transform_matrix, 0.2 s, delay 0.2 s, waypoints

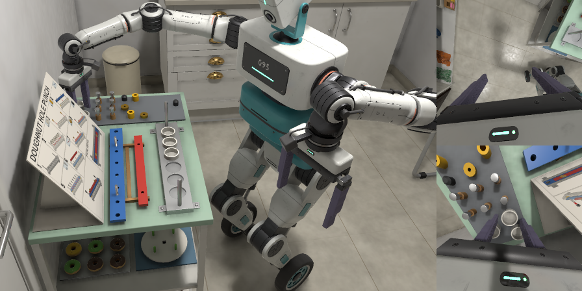R 571 -476 51, 0 0 -100, 83 55 0, 62. L 430 449 300, 0 0 -100, 0 -100 0, 128. Base. Camera 998 816 972, -50 -59 -64, -79 61 6
right matrix: -0.551 0.834 -0.003 0.571 0.834 0.551 0.000 -0.476 0.002 -0.003 -1.000 0.051; gripper: 0.062
left matrix: 1.000 0.000 0.000 0.430 0.000 -1.000 -0.002 0.449 0.000 0.002 -1.000 0.300; gripper: 0.128
base: 0.000 0.000 0.000

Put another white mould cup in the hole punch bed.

right matrix: -0.551 0.835 -0.001 0.571 0.835 0.551 -0.001 -0.475 0.000 -0.002 -1.000 0.050
